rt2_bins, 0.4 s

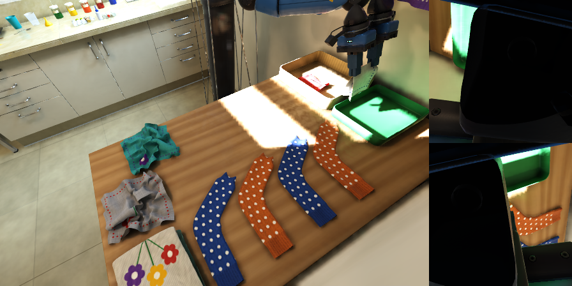R 625 160 180, 39 9 -92, 92 5 40, 2. L 617 254 181, 40 -4 -91, -91 -6 -40, 2. Base. Camera 1005 -514 601, -60 21 -77, 42 90 -8

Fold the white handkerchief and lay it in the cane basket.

0 141 132 108 127 125 128 255 141 131 108 128 124 128 255 128 128 128
